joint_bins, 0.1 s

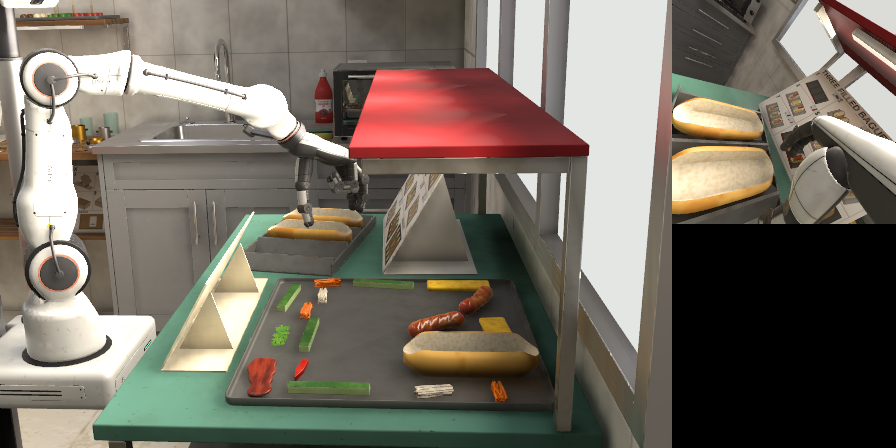R joints -26 -2 109 -2 35 -29, 573 287 97, 14 -3 -99, 77 63 10, 106, tips 21 3 177, 34 131 178, 9 130 178, -14 57 94, -30 56 84. Torso joints 341. Base. Camera 720 -1406 540, -8 96 -27, 100 8 -2

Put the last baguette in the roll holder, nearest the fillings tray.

135 126 131 127 126 137 198 128 128 128 128 128 128 128 128 128 128 128 128 128 128 128 128 128 128 128
